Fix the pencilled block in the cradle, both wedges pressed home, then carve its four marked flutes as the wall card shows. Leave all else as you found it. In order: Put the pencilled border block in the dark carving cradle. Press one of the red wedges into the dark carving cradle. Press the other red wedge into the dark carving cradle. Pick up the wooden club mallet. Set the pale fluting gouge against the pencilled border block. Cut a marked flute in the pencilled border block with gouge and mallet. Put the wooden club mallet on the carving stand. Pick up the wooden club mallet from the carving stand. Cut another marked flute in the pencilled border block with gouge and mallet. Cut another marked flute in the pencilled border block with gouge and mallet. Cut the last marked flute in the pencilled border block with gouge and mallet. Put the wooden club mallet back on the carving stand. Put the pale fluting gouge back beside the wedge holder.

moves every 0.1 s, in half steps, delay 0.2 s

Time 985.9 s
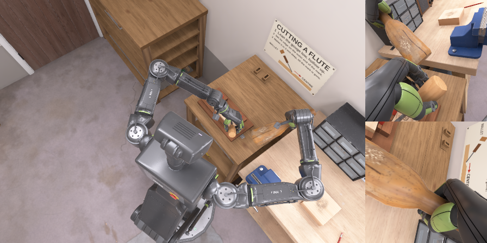C565 R625808382534590474485533593000t515546620i522548625m504544623r488547622l472549609e612762299 L555821386502594466401507514032t515479625i520432626m504433625r487437622l473438609e463758433

R428488421485508540500e499504453 L491514516493480504500e496502500
R433486427486508537500 L493512508494488501500e500502500
R443488437488508532500 L495508503
R457490455491506525500 L496502500500498500500
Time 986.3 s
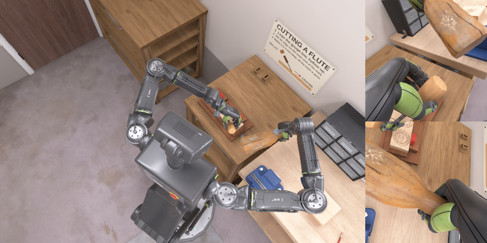C565 R610806365510592463481538590000t515546620i522548625m504544623r488547622l472549609e612761288 L554823390504592461400504497032t515479625i520432626m504433625r487437622l473438609e460756434

R471494472493504517500 L496500500
R484494488495502512500
hold
R496494500
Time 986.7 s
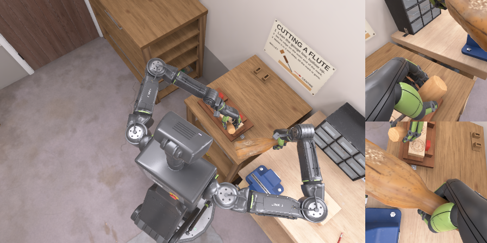C565 R602805356497590458479541589000t515546620i522548625m504544623r488547622l472549609e612762281 L554824391505591460400504496032t515479625i520432626m504433625r487437622l473438609e460755434

hold
R496494497500500504500
hold
hold
L496498497
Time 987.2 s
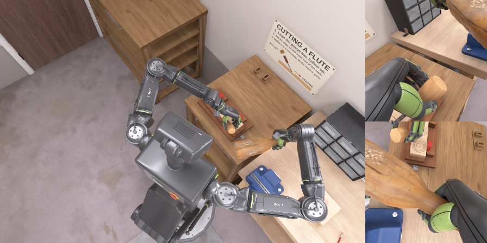C565 R601805356496590457479541588000t515546620i522548625m504544623r488547622l472549609e612762281 L554824391505591460400504496032t515479625i520432626m504433625r487437622l473438609e460755434

R496494502500500504500
hold
L496496497
hold
L497498499
